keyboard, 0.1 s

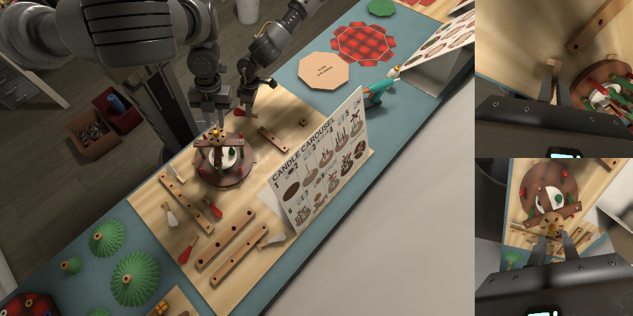R -111 612 398, -2 97 -25, 99 -1 -12, 30. L -12 808 566, -7 96 -27, -21 -27 -94, 11. Base. Camera 877, -7 91 41, 100 7 0

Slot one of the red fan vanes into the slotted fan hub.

R> d8 r7 s2 i1 q2 l2 L> d7 r15 s10 k2 e3 j1 x11
